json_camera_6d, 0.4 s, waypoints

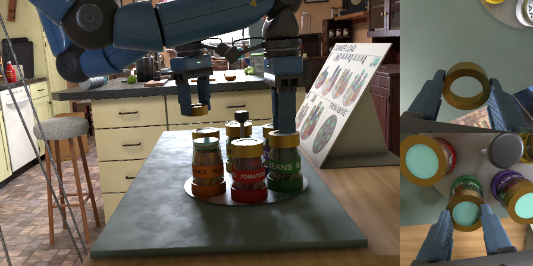R 154 -16 776, 7 98 20, -4 -20 98, 38. L -10 -60 1014, 10 97 20, -67 22 -71, 55. Base. Camera 290, -7 -98 -20
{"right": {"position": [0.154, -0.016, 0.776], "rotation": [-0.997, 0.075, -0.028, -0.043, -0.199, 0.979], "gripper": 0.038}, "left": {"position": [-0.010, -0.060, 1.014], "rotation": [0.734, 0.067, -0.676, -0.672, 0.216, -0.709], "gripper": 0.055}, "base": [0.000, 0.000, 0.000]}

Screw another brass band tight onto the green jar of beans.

{"right": {"position": [0.153, -0.015, 0.776], "rotation": [-0.572, 0.201, -0.795, -0.818, -0.067, 0.571], "gripper": 0.038}, "left": {"position": [-0.008, -0.061, 0.991], "rotation": [0.820, 0.017, -0.573, -0.562, 0.218, -0.798], "gripper": 0.045}, "base": [0.000, 0.000, 0.000]}
